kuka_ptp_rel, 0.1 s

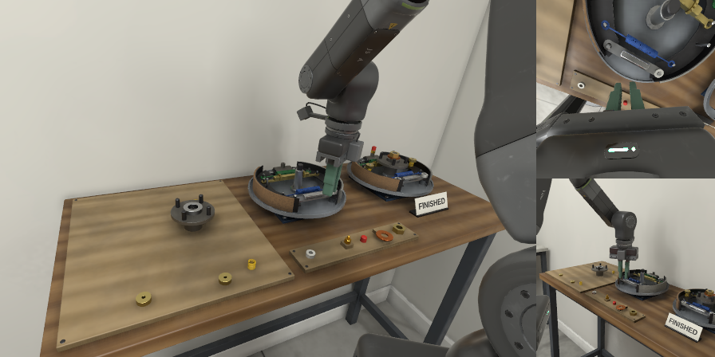R joints -31 34 99 -1 46 -35, 464 169 92, 1 0 -100, 92 -39 1, 14. Torso joints 495. Base. Camera -142 242 386, 90 9 -43, 15 -99 9

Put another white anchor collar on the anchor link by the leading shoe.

PTP_REL {A1 -3.22, A2 -0.86, A3 4.02, A4 0.00, A5 -3.25, A6 12.58}
GRIP(23.6)
